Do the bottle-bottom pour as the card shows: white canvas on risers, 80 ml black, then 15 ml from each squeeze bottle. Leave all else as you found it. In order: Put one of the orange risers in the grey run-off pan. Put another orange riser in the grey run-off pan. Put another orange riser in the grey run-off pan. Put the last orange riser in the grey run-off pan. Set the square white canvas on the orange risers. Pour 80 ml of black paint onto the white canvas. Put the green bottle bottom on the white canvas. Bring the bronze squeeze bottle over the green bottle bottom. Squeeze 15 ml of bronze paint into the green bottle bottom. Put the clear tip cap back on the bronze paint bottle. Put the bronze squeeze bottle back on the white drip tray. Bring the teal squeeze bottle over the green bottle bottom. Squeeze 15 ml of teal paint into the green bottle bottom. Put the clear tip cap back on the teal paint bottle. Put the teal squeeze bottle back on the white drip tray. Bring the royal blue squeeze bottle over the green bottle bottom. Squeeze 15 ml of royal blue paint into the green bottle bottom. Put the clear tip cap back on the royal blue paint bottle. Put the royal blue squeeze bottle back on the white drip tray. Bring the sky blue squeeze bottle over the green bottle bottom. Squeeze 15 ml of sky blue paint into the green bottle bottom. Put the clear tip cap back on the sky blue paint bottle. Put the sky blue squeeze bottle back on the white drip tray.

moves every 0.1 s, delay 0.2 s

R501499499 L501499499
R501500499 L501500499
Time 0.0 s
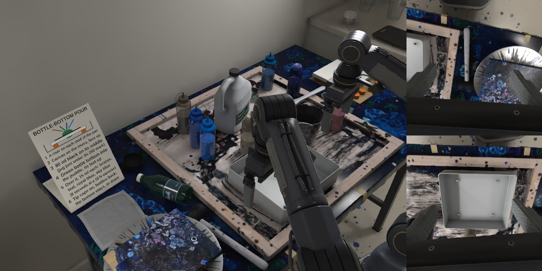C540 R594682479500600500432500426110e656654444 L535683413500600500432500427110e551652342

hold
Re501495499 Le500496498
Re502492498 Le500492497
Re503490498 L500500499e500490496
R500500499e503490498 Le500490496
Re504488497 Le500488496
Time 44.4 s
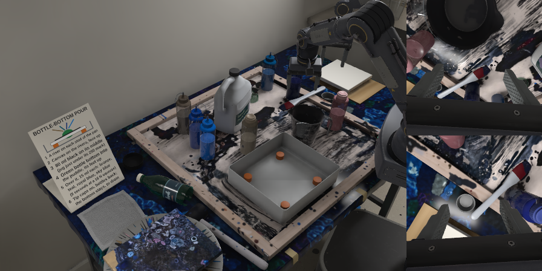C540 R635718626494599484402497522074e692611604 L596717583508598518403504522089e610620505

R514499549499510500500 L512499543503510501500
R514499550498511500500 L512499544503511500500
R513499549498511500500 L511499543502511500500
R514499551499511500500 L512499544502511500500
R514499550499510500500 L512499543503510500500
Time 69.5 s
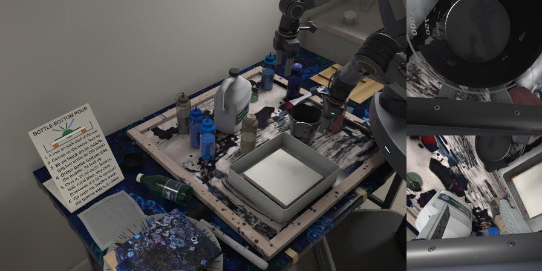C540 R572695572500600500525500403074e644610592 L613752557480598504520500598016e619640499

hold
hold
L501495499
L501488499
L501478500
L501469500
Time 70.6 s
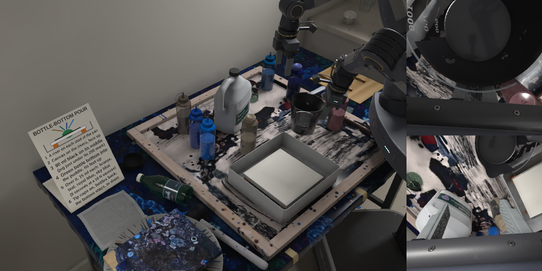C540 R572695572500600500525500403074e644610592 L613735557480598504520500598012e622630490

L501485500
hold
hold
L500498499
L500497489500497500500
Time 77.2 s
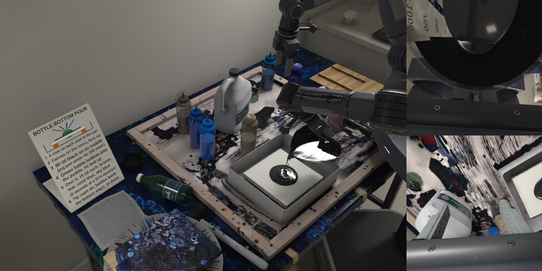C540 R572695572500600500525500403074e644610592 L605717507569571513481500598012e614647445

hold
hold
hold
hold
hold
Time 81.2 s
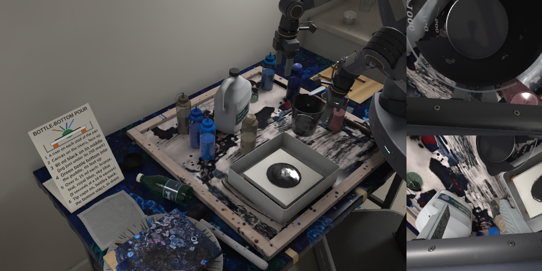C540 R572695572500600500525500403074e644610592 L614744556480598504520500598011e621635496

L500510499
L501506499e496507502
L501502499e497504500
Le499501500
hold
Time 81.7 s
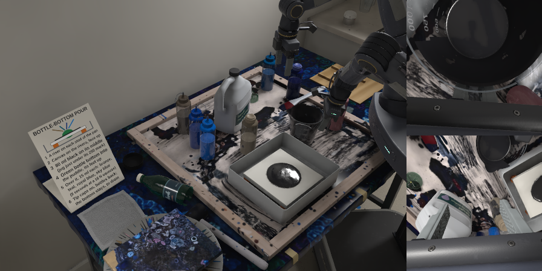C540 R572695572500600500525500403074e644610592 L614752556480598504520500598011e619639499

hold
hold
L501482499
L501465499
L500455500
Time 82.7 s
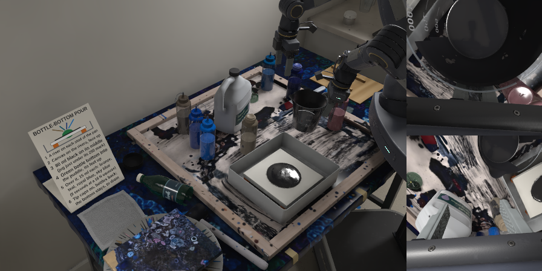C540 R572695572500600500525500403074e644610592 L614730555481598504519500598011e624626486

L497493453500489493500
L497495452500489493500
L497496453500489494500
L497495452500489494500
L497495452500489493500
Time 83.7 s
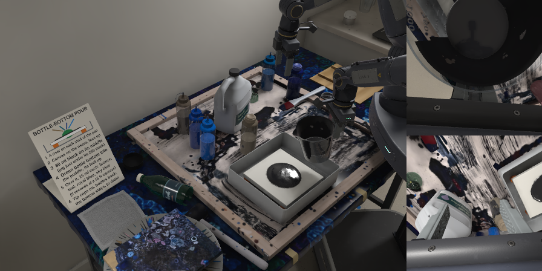C540 R572695572500600500525500403074e644610592 L611725509510599502482500598011e630623448

L500487499504500483500e487519491
L499488500504500483500
L497489500504500482500
L496490499503500484500
L498493499502500490500
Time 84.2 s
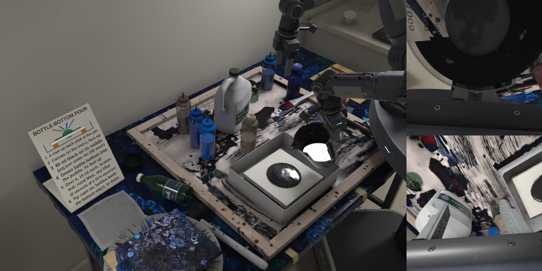C540 R572695572500600500525500403074e644610592 L610722508539592508481500598011e622634443

hold
hold
hold
hold
L500499500
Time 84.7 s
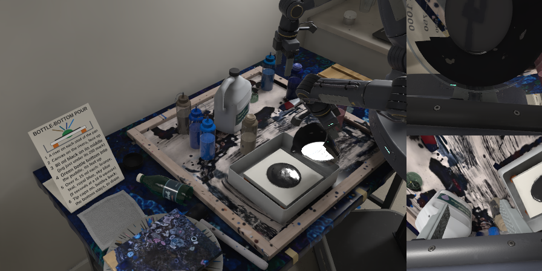C540 R572695572500600500525500403074e644610592 L609720508550586510481499598011e620637443

L500500500
hold
hold
hold
L498495499501500494500
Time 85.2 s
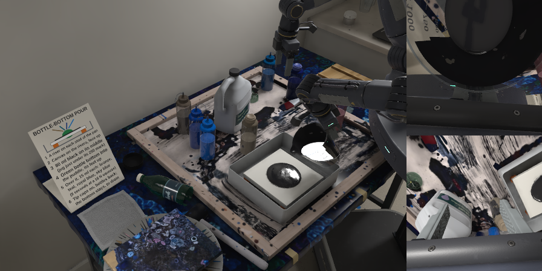C540 R572695572500600500525500403074e644610592 L609720508550586510481500598011e620637443

L495492499502500488500
L492493498503500486500
L493494498503500487500
L496496499501500492500
hold
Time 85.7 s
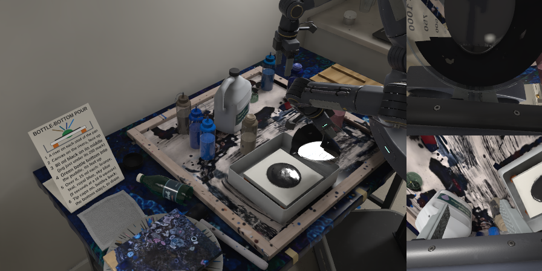C540 R572695572500600500525500403074e644610592 L605717508566574513481500598011e615645445

L501499500500500500500
hold
hold
hold
hold
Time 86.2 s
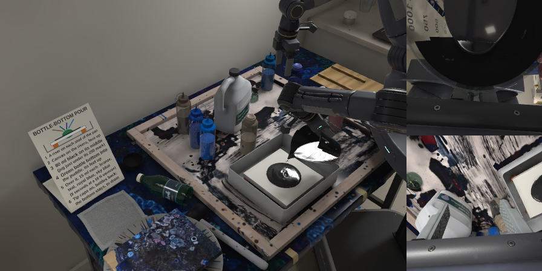C540 R572695572500600500525500403074e644610592 L605717508568572513481500598011e614646445

hold
hold
hold
hold
hold
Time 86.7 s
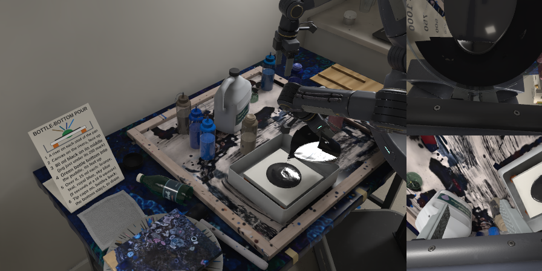C540 R572695572500600500525500403074e644610592 L605717508568572513481500598011e614646445

hold
L502498500500500501500
L505500500499500506500
L508502501498500512500
L509504501497500515500
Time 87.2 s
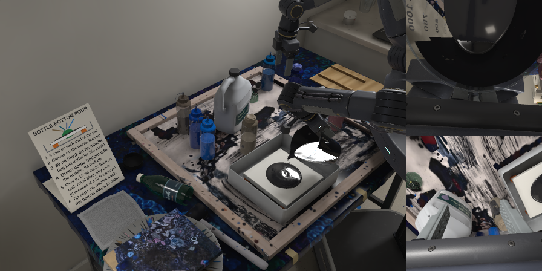C540 R572695572500600500525500403074e644610592 L606718508565575513481500598011e615645445

L508505501497500515500
L507505501497500514500
L506505501497500514500
L505506501497500515500
L504505501497500514500
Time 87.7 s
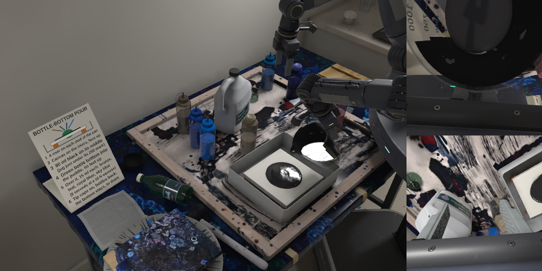C540 R572695572500600500525500403074e644610592 L610721508543590508481500598011e622634444

L503502500499500509500
L501499500500500503500
hold
hold
hold
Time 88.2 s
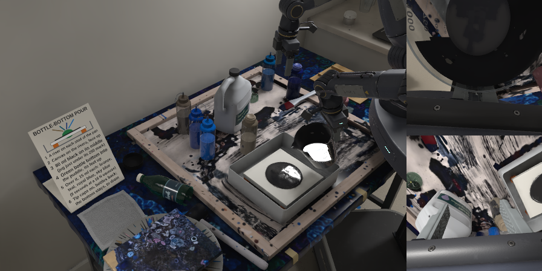C540 R572695572500600500525500403074e644610592 L610723509531595506481500598011e625629445

hold
hold
hold
hold
L501504499498500509500
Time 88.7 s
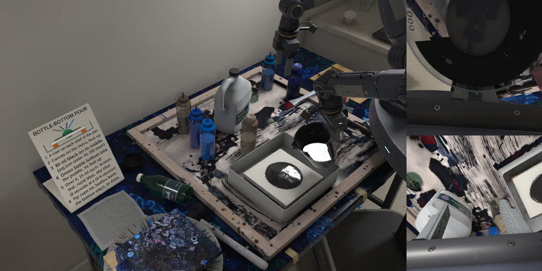C540 R572695572500600500525500403074e644610592 L610723509531595506481500598011e625629445

L500508499496500516500
L501504500496500518500
L500497504498501516500
L502493518499505512500
L503491535499508509500
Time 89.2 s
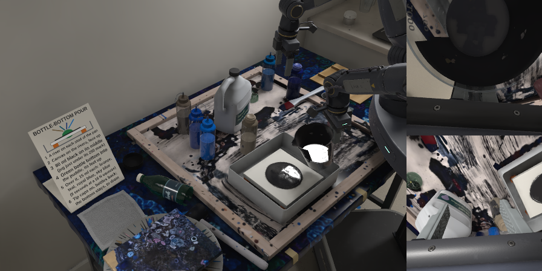C540 R572695572500600500525500403074e644610592 L610725509510599502481500598011e630622448

L504495545499510508500
L505499548500511508500
L505502548501512508500
L505502549501512509500
L505502547500511509500
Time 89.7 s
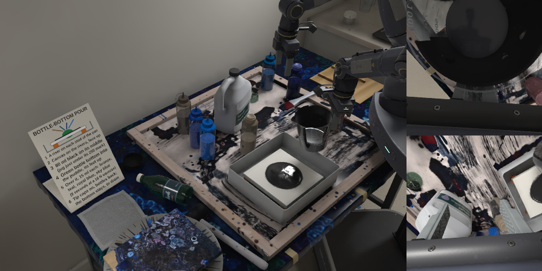C540 R572695572500600500525500403074e644610592 L612724532493600501501499600011e626622467

L505504546500510508500
L504513539501509507500
L503522530501507505500
L502529517500504503500
L501533506500502502500
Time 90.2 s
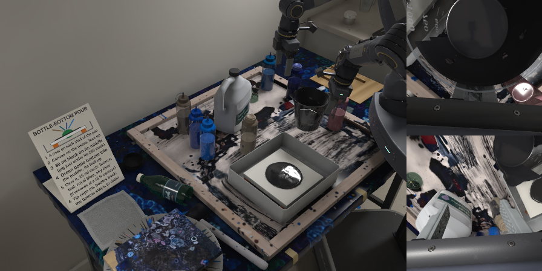C540 R572695572500600500525500403074e644610592 L614731555481598504518500598011e624628489

L500534500
L501533498e491519513
L501524499
L501517499
L501511499
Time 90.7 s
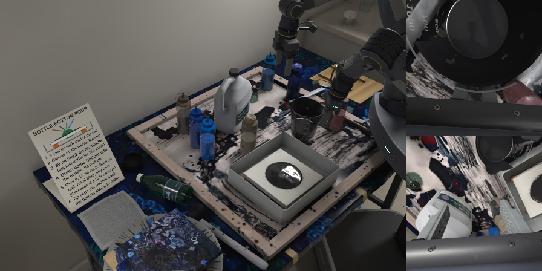C540 R572695572500600500525500403074e644610592 L614748556480598504520500598011e620637498

L501507498
L500502499
hold
hold
L501501499500500501532
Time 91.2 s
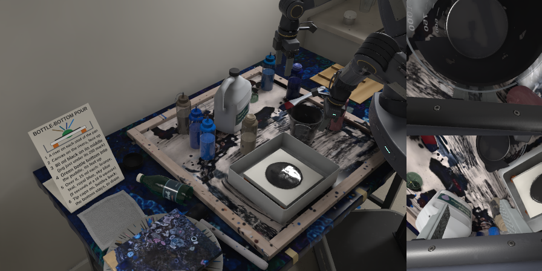C540 R572695572500600500525500403074e644610592 L614752556480598504520500598011e619639499

hold
hold
L501500499500500500500
L501499499
hold
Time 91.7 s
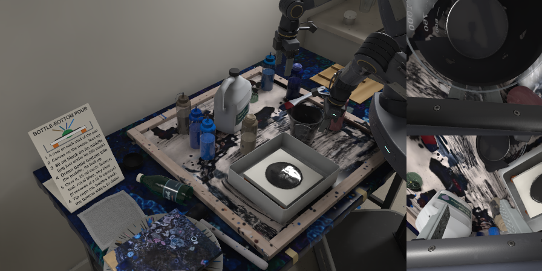C540 R572695572500600500525500403074e644610592 L614752556480598504520500598041e619639500

L502492499
L505479499
L508468498
L509463497
L510457497
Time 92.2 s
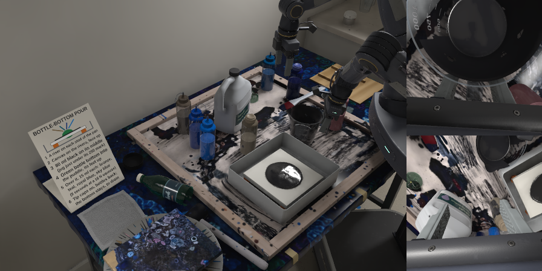C540 R572695572500600500525500403074e644610592 L615745556479598504520500598043e621634497

L511453497
L509461498
L505480498
hold
hold
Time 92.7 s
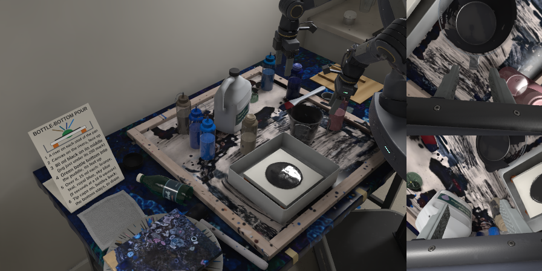C540 R572695572500600500525500403074e644610592 L620726555479598504520500598043e628624488

L501500500
R499505508500504500506 L501500488500501499500
R494515524500510500500 L500501466500502498500
R490522535500514500509 L499502450499503497500
R488522539500516500500 L500502445499503496500
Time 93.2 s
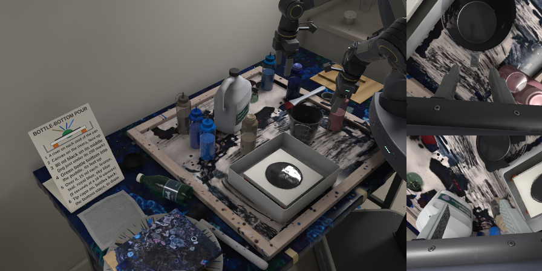C540 R571698577500600500518500402080e642611593 L619726549481598504522500598043e627622483

R488520541500517500500 L501502445499503496500
R489517541500517501500 L501501446499503496500e507496453
R489514541501517501505 L500501446498503496500e510498453
R488511542501517500500 L500502445498503496500e515497455
R488510541500517500500 L500503445499503496500
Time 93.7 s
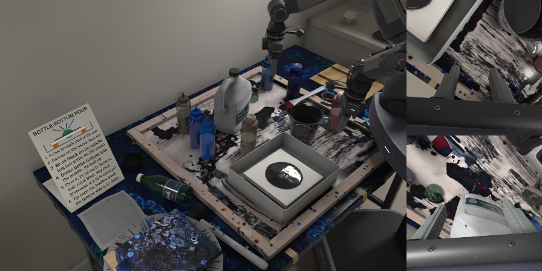C540 R564709599500600500487500401088e636617598 L619727520488599503527500596043e631619458

R488508540500516501500 L500502446499503496500
R489510540500516500500 L501501447498504496500
R489514541500517500500 L501501445498504496500
R490522536500515501500 L500502446499503496500
R491531530501512501500 L500502446499503496500
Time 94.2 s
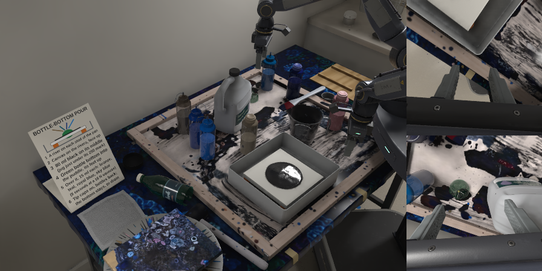C540 R557714619500600499459499409088e628627604 L619728493495600502533500594043e645617437

R494539522501509500500 L500501458498503497500
R497544512500505500500 L501500480
R499536506 L501500495
R500517502
R501502500501500501500
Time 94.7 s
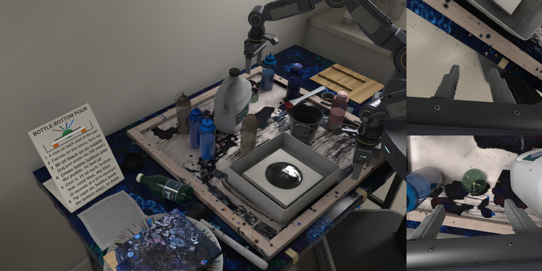C540 R554734632500600499444500417088e619641608 L618729473500600500537500593043e654616429

hold
R501498499
R501510499
R501528498
R501542497
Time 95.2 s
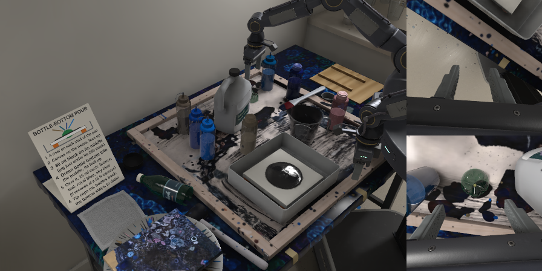C540 R554738632499600500444500417088e619642608 L618729473500600500537500593043e653616429

R501544497
R502539498
R502531499
R500524500
R500522500
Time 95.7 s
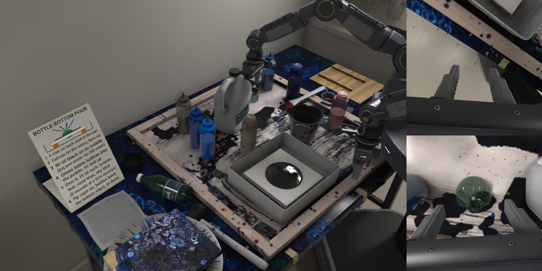C540 R554759631500600500444500417088e614653610 L618729474500600500537500593043e653616429

R501516500
R501507500
R501500499
hold
R501498500500500500497
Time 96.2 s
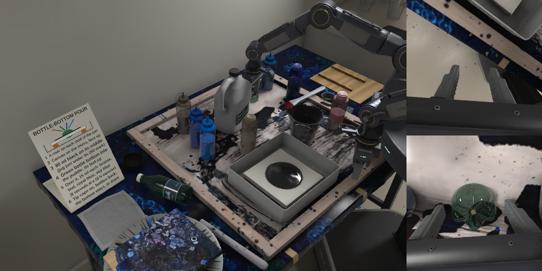C540 R554766631500600500444500417088e612659610 L618729474500600500537500593043e653616429

R501499500500500500496
hold
hold
hold
R501499500500500500497
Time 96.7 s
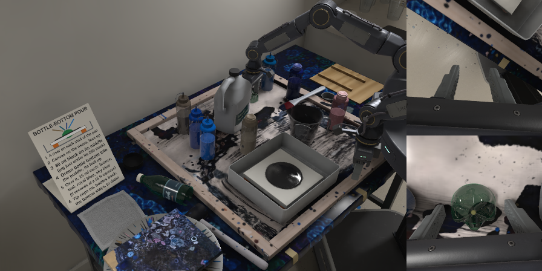C540 R554766631500600500444500417084e612659610 L618729474500600500537500593043e653616429

hold
R501499500500500500497
hold
R501499499500500500497
hold
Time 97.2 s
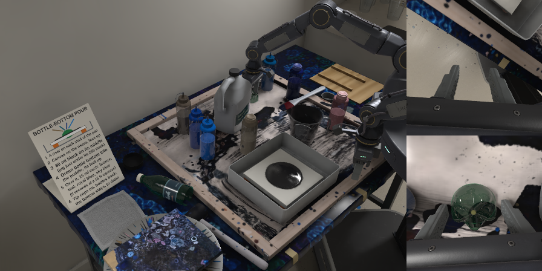C540 R554766631500600500444500417078e612659610 L618729474500600500537500593043e653616429

R501499499500500500497
hold
R501499500500500500497
hold
R501499500500500500497
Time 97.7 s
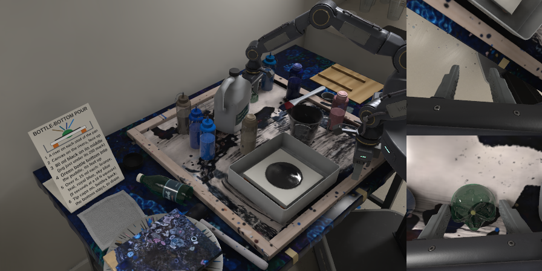C540 R554766631500600500444500417069e612659610 L618729474500600500537500593043e653616429

hold
R501499500500500500497
hold
hold
R501493499
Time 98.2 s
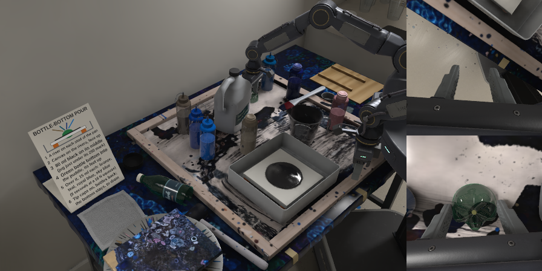C540 R554766631500600500444500417065e612659610 L618729474500600500537500593043e653616429

R501484499
R500472500
R501461500
R501454500
R501453499
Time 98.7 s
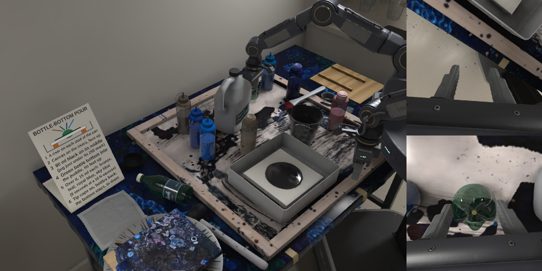C540 R554755631500600500444500417065e614651609 L618729474500600500537500593043e653616429

R501453499
R501454499
R501453500
R501453500
R501454499
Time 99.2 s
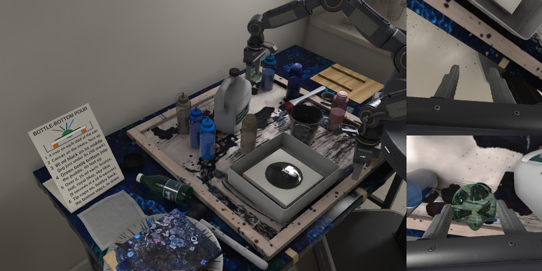C540 R554733631500600500444500417065e621638607 L618729473500600500537500593043e653616429

R501453499
R502465500
R501481500
hold
hold
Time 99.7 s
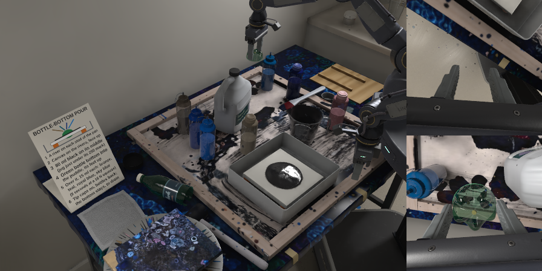C540 R554711631500600500444500417065e625631605 L618729473500600500537500593043e653616429

hold
R504500477500497501500
R507500455500493501500
R508498444500492500500
R507498446500492500500
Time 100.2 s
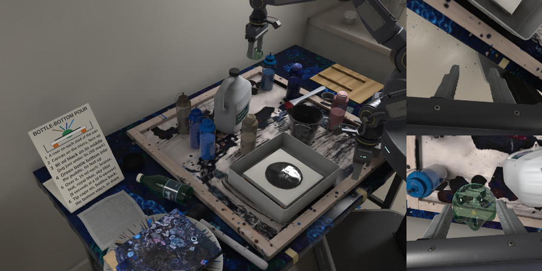C540 R555711622499600500448499414065e627627602 L618729474500600500537500593043e653616429

R507499448500492500500
R508500447500492500500
R508499448500492500500
R508499446500492500500
R508499446500492500500
